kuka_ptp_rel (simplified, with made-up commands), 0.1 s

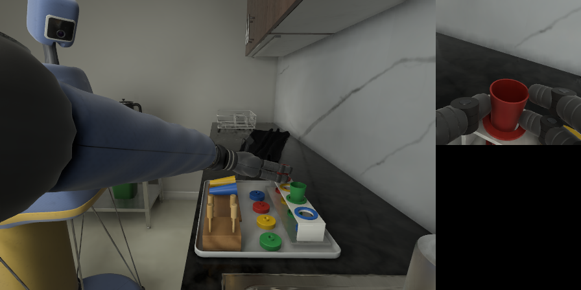R joints 105 59 -120 135 -5 -57 -170, 793 -174 949, 92 24 -30, 28 -96 9, 32, tips 0 -28 176, 15 29 178, -15 22 178. Torso joints 529. Base. Camera 525 -839 1219, 9 96 -26, 100 -9 1

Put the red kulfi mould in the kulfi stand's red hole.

GRIP(33.4)
SET_thumb({thumb_x 0.0, thumb_y -1.9, thumb_z 0.2})
SET_index({index_x 0.0, index_y 2.1, index_z 0.0})
SET_middle({middle_x 0.0, middle_y 2.1, middle_z 0.0})
